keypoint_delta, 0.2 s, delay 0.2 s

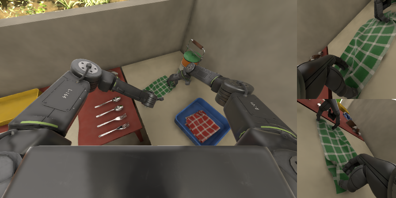R 180 623 486, 0 100 0, -95 0 30, 20, tips 13 21 104, 20 53 105, 5 54 105, -8 34 54, -17 33 49. L -17 623 346, 0 100 0, 34 0 -94, 59, tips 13 -4 104, 20 -75 105, 5 -76 105, -8 -34 55, -18 -33 50. Base. Head 0 60. Camera 1436, 0 87 50, 100 0 0

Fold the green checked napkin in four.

R500502500520499494486500505t500493500i500512500m500510500l500500500 L500502501499500503502501494t500500500i500500500m501501501r500500500l500500500 B500500500 E501500
